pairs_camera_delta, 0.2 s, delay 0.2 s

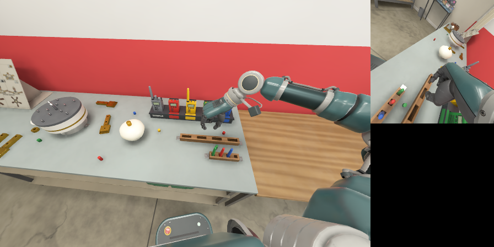R 106 15 524, 1 66 75, -100 2 -1, 15, tips 15 26 124, 15 69 125, 6 43 74, -10 40 66, -22 39 60. Base. Head -9 50. Camera 1377, 0 -64 -77

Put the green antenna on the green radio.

position x=+18 y=+45 z=-11 rotation rx=+0.8 ry=-21.5 rz=-25.4 grip=-1 thumb thumb_x=+0 thumb_y=+0 thumb_z=+0 index index_x=+0 index_y=+0 index_z=+0 middle middle_x=+0 middle_y=+0 middle_z=+0 ring ring_x=+0 ring_y=+0 ring_z=+0 little little_x=+0 little_y=+0 little_z=+0 | base forward=+0 left=+0 turn_left=+0.0
